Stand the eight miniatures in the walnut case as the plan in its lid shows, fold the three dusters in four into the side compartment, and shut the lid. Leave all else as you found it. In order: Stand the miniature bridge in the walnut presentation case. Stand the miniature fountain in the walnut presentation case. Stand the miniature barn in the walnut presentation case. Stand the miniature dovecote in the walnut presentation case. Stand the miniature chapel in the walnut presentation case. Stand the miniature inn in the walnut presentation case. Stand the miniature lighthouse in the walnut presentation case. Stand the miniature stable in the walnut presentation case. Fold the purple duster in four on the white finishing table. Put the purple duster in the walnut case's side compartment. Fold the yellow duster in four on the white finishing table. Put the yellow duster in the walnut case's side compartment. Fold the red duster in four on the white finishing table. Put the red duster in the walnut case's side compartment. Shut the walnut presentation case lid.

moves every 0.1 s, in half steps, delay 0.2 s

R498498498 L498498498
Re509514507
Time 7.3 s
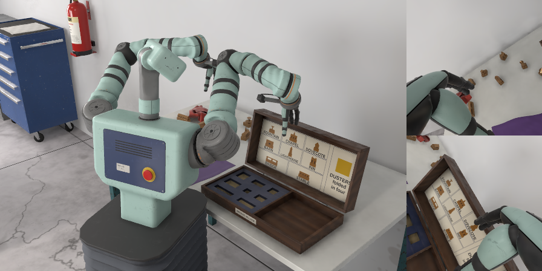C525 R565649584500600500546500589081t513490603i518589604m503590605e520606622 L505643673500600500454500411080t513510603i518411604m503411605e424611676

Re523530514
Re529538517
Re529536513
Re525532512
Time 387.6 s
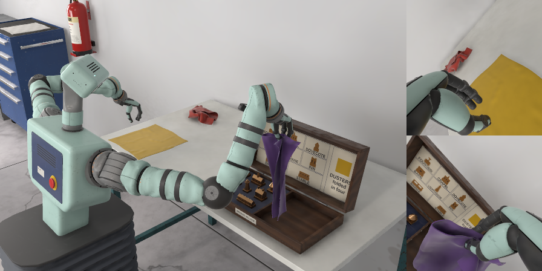C525 R556651560503600504576495565000t514540602i517548606m502542603e504667516 L419698721500600500424500435020t513477604i518445605m503444605e326649702

R505510490500500498500e503518510
R505506492
R503504494
hold
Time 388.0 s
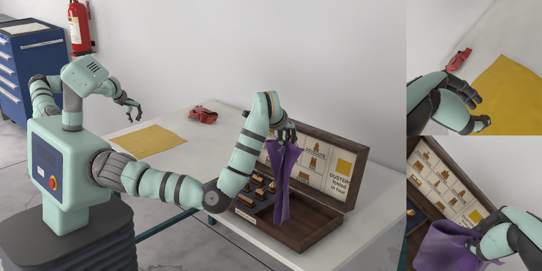C525 R558655558504600504576494565000t514540602i517548606m502542603e504671517 L419698721500600500424500435020t513477604i518445605m503444605e326649702

hold
hold
hold
hold
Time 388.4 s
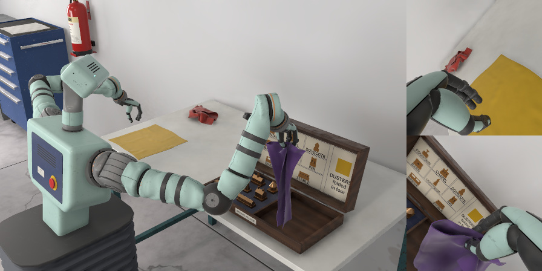C525 R559655557504600504576494565000t514540602i517548606m502542603e504671517 L419698721500600500424500435020t513477604i518445605m503444605e326649702

R496496500
R496496502
hold
hold
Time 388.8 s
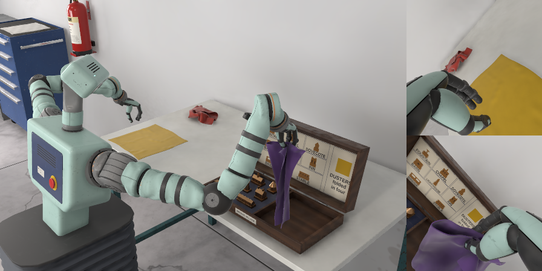C525 R559655557504600504576494565000t514540602i517548606m502542603e504671517 L419698721500600500424500435020t513477604i518445605m503444605e326649702

hold
hold
hold
hold
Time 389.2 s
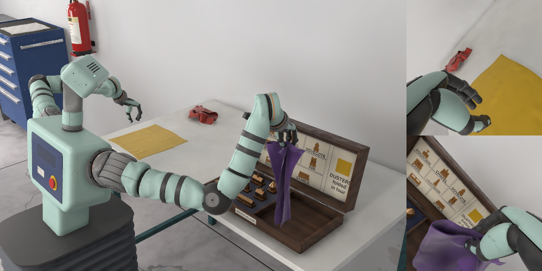C525 R559655558504600504576494565000t514540602i517548606m502542603e504671517 L419698721500600500424500435020t513477604i518445605m503444605e326649702

hold
hold
hold
hold
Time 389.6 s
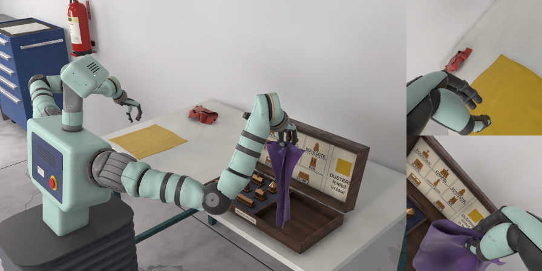C525 R559655558504600504576494565000t514540602i517548606m502542603e504671517 L419698721500600500424500435020t513477604i518445605m503444605e326649702

hold
hold
R496496498
R492498495t502519490i499480491m502495498
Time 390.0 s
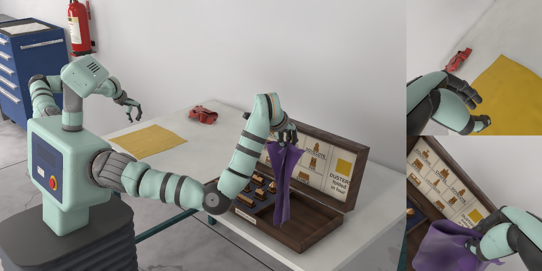C525 R559655558504600504576494565000t514540602i517548606m502542603e504671517 L419698721500600500424500435020t513477604i518445605m503444605e326649702

R489498491500496500500t502515493i499483493m502497499
R485498487500494500500t501512494i499485494m502498499
R481498484500492498500t501511496i499486495
R474498480500488498500t501509496i500487495
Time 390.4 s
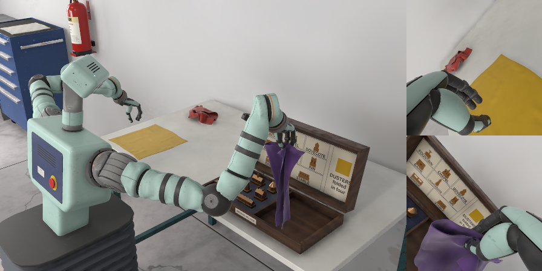C525 R557655556504600504574494567000t514540602i517548606m503543604e503671515 L419698721500600500424500435020t513477604i518445605m503444605e326649702

R470500475502486500500t501508496i500488495m500498499
R466502471502484500500t500508497i500488495
R463504469502482498500t500507497i499489496
R461510468502480498500m500499499
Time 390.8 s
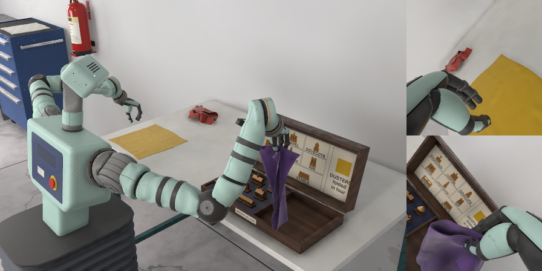C525 R551656551505600506567492574000t514539602i518548606m503543604e500674509 L419698721500600500424500435020t513477604i518445605m503444605e326649702

R462518473502480500500
R466522477502480500500t500506498
R470526479502480500500i499490496e476526474
R474528482502480500500e474522472
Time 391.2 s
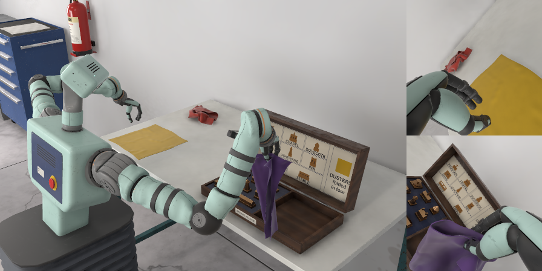C525 R543660545506599509555489583000t514539603i518548606m503543604e495679503 L419698721500600500424500435020t513477604i518445605m503444605e326649702

R475526484502482500500
R477522486502486500500
R481518488502488500500e485518489
R485514491502488500500e485510487
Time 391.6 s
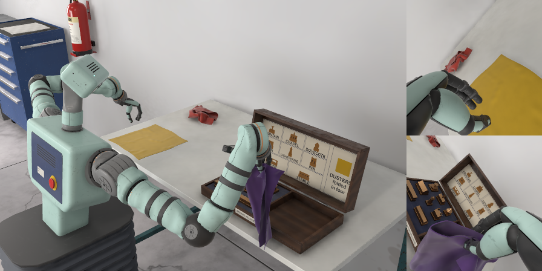C525 R538666542506599511544487589000t514540603i518549606m503544604e490685498 L419698721500600500424500435020t513477604i518445605m503444605e326649702

R487510493500490500500e489506489
R488508495500494500500e493506493
R492504495500496500500
R494500497
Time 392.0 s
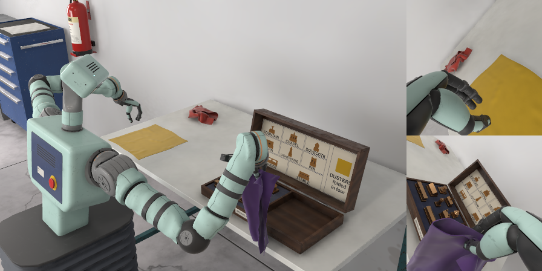C525 R536670540505599513538486592000t514540603i518549606m503544604e488687495 L419698721500600500424500435020t513477604i518445605m503444605e326649702

Rm501498500
hold
hold
Rm500498499
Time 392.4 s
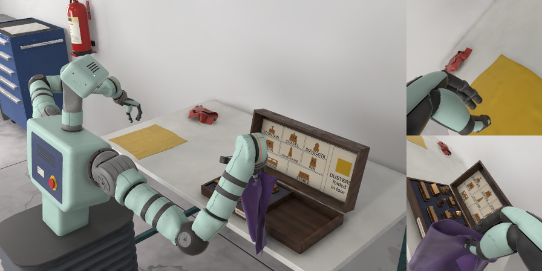C525 R535670540505599513537486592000t514539603i518548606m504544604e487687495 L419698721500600500424500435020t513477604i518445605m503444605e326649702

hold
hold
hold
hold
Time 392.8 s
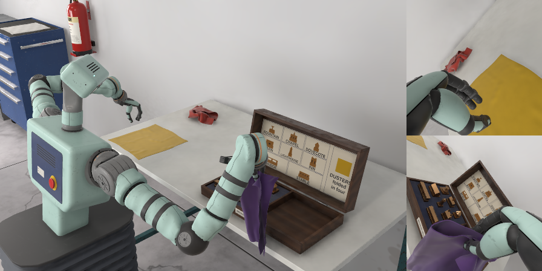C525 R535670540505599513537486592000t514539603i518548606m503544604e487687495 L419698721500600500424500435020t513477604i518445605m503444605e326649702

hold
hold
hold
hold
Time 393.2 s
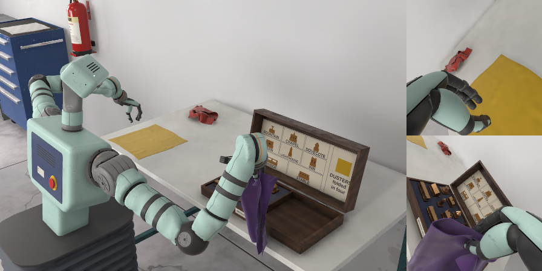C525 R535670540505599513537487592000t514539603i518548606m503544604e487687495 L419698721500600500424500435020t513477604i518445605m503444605e326649702

hold
hold
hold
hold
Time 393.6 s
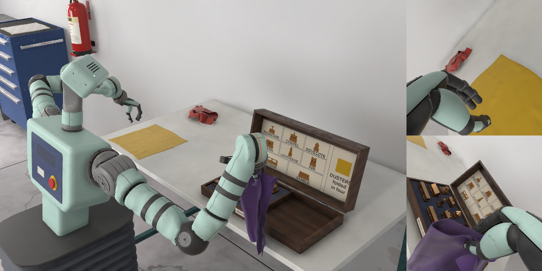C525 R535670540505599513537487592000t514539603i518548606m503544604e487687495 L419698721500600500424500435020t513477604i518445605m503444605e326649702

hold
hold
hold
hold
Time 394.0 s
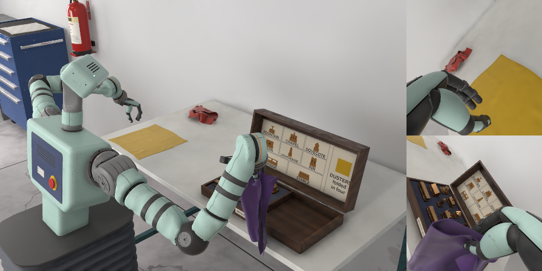C525 R535670540505599513537487592000t514539603i518548606m503544604e487687495 L419698721500600500424500435020t513477604i518445605m503444605e326649702

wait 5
R498498500
R500500502502500498500
R504502502
R508506505504500498500
R509512507506500497500
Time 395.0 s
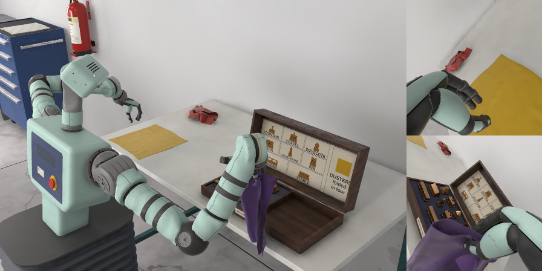C525 R536671540505599514536485592000t514539603i518548606m503544604e487688496 L419698721500600500424500435020t513477604i518445605m503444605e326649702

R513516511508500497500
R517518512508500497500
R519520514509500495500
R519522516510502495500
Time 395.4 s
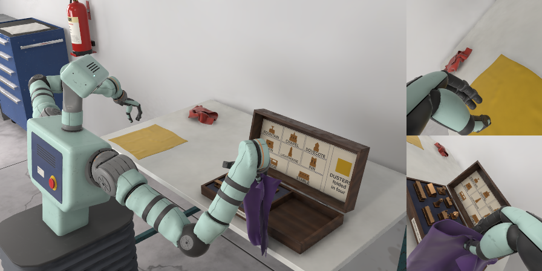C525 R539674542507598518536480591000t514539603i518548606m503544604e489694501 L419698721500600500424500435020t513477604i518445605m503444605e326649702

R521520516510504495500e508538547
R523518516511506493500
R522516518511508493500
R522514520510510495500
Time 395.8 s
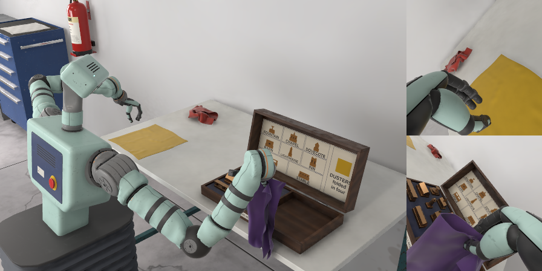C525 R544679546511596526537472589000t514539603i518548606m503543604e490702510 L419698721500600500424500435020t513477604i518445605m503444605e326649702

R522514520510512495500
R524514518511512493500
R524512518511512493500e504526563
R522512520510512495500e504522565
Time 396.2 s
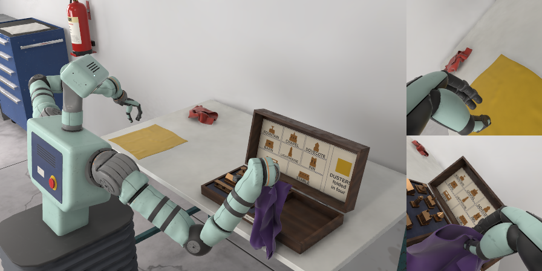C525 R550683551517593532542463583000t514539603i518548606m503543604e491708520 L419698721500600500424500435020t513477604i518445605m503444605e326649702

R522514520509512495500
R524512520507512495500
R524512520505512494500
R524512520504514496500
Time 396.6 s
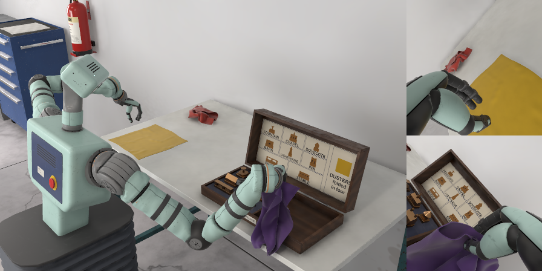C525 R556687555524590538548456576000t514539603i518548606m503543604e491712533 L419698721500600500424500435020t513477604i518445605m503444605e326649702

R524512520504514496500e499508554
R524512520502514496500e497504554
R524512520500514498500e496504546
R524510520500516498500
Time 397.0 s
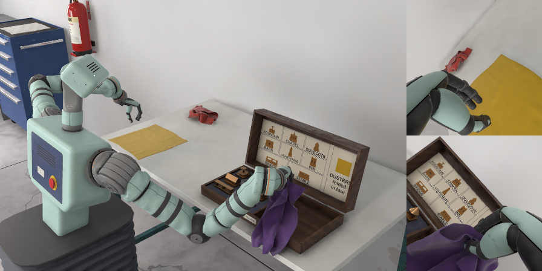C525 R562690560530588538554452569000t514539603i518548606m503543604e491714543 L419698721500600500424500435020t513477604i518445605m503444605e326649702

R522512520502514498500
R520510520502512498500
R519508516500512498500
R517508514500512498500
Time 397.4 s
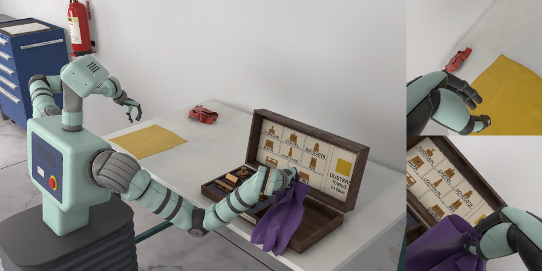C525 R568693565534587536560451563000t514539603i518548606m503543604e490714550 L419698721500600500424500435020t513477604i518445605m503444605e326649702

R513506511500510498500
R509504509500506498500
R507500507502504500500
R506500505502504500500e499498514
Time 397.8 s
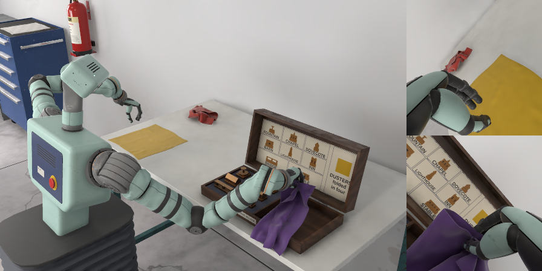C525 R572696568538587533564450558000t515539603i518548606m503543604e489715553 L419698721500600500424500435020t513477604i518445605m503444605e326649702

hold
hold
hold
hold
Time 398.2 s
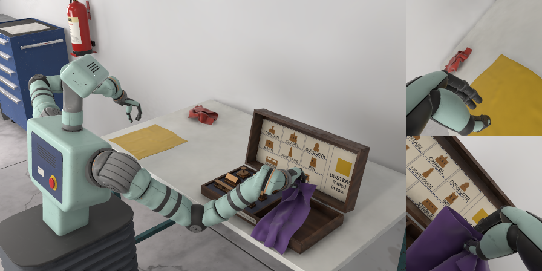C525 R573696569538586533566450556000t515539603i518548606m503543604e488715555 L419698721500600500424500435020t513477604i518445605m503444605e326649702

hold
hold
hold
hold
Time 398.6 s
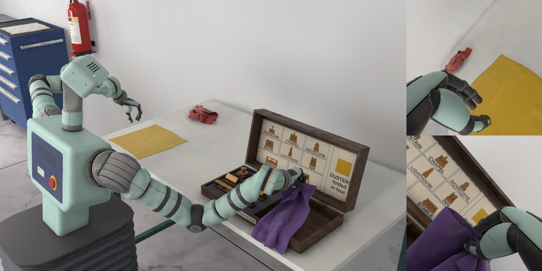C525 R573696569538586533566450556000t515539603i518548606m503543604e488715555 L419698721500600500424500435020t513477604i518445605m503444605e326649702

hold
hold
R498492496498500500500
R496486496498500502500
R492480495495500506500
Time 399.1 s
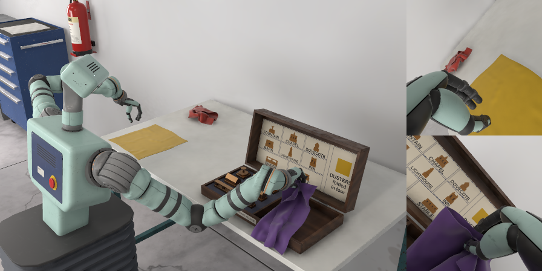C525 R573696569538587533566450556000t515539603i518548606m503543604e489715555 L419698721500600500424500435020t513477604i518445605m503444605e326649702

R489472493495500508500
R487464491493500507500
R487460489491500509500
R483454486491500511500
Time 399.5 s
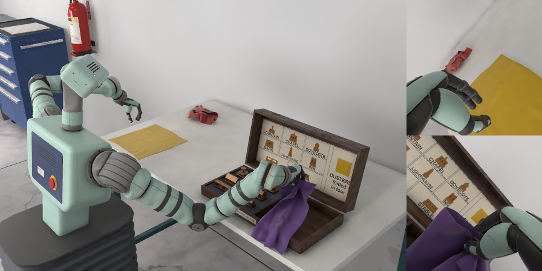C525 R571692568534589529568455558000t515539603i518548606m503543604e492711554 L419698721500600500424500435020t513477604i518445605m503444605e326649702

R481446486491500513500e530456501
R479444486489500513500e532450505
R477442486487500513500e530450497
R477440486489500513500e529454470
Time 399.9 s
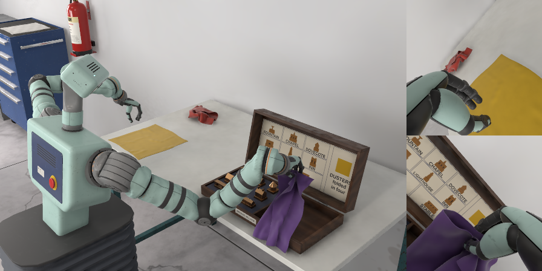C525 R568682565526594523571465561000t515539603i518548606m503543604e498703553 L419698721500600500424500435020t513477604i518445605m503444605e326649702

R477440488491500513500e526458438
R473444488491500513500e522458414
R471446489491498511500e515452405
R473448492493498509500e508446412
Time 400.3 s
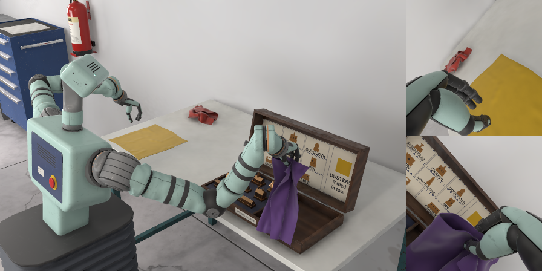C525 R563670562517597514574478563000t515539603i518548606m503543604e504693541 L419698721500600500424500435020t513477604i518445605m503444605e326649702

R475450492495500510500e503442426
R476456494495500508500e500444438
R478460496497498508500e497446446
R482466496497498506500e496450455
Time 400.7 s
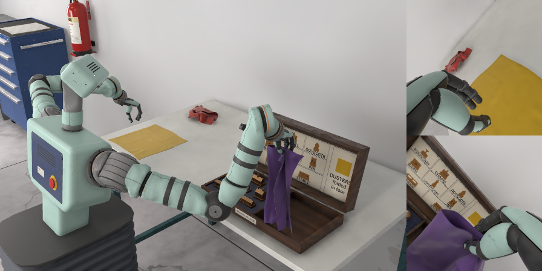C525 R557660560510599507576487564000t515539603i518548606m503543604e504680523 L419698721500600500424500435020t513477604i518445605m503444605e326649702

R484470495497500506500e493454463
R486472495e496460478
R488476497500500504500
R490484497
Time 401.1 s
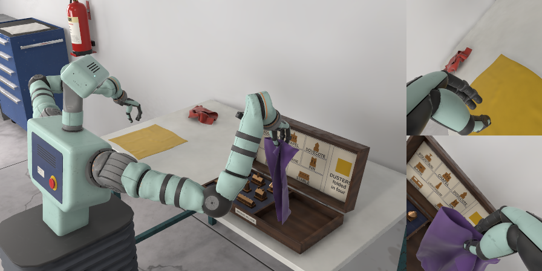C525 R554653559506600504576493565000t514539603i518548606m503543604e503670514 L419698721500600500424500435020t513477604i518445605m503444605e326649702

R492488497500498502500
R494492499
hold
hold
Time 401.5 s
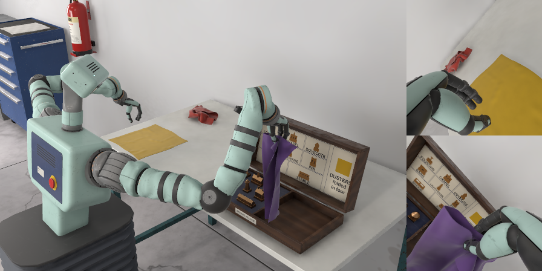C525 R552650559504600504576495565000t514539603i518548606m503543604e503667513 L419698721500600500424500435020t513477604i518445605m503444605e326649702

hold
hold
hold
hold
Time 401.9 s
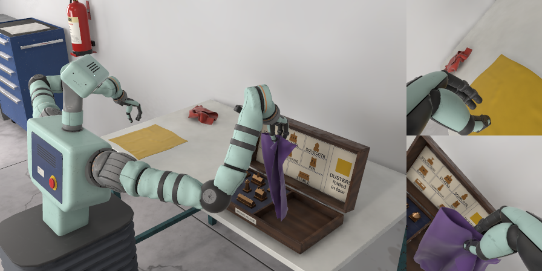C525 R552650559504600504576495565000t514539603i518548606m503543604e503667513 L419698721500600500424500435020t513477604i518445605m503444605e326649702

R498496498
hold
hold
hold
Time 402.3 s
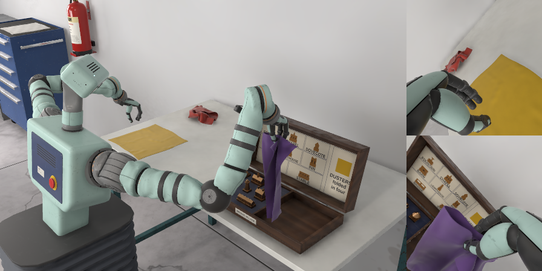C525 R552650559504600504576495565000t514539603i518548606m503543604e503667513 L419698721500600500424500435020t513477604i518445605m503444605e326649702

hold
hold
hold
hold
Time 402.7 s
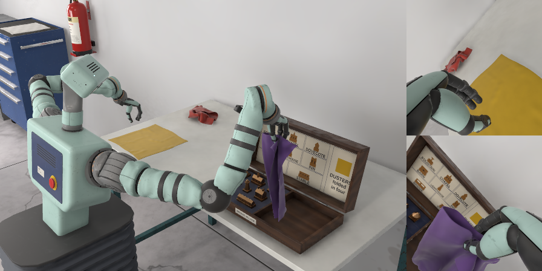C525 R552650559504600504576495565000t514539603i518548606m503543604e503666513 L419698721500600500424500435020t513477604i518445605m503444605e326649702

hold
hold
hold
hold
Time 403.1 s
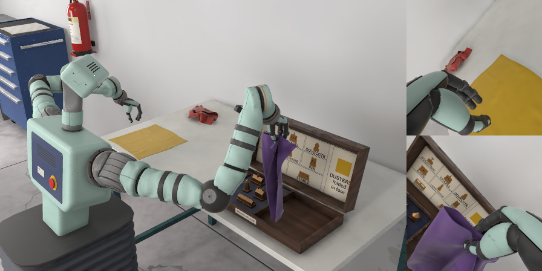C525 R552650559504600504576495565000t514539603i518548606m503543604e503667513 L419698721500600500424500435020t513477604i518445605m503444605e326649702

hold
hold
hold
hold
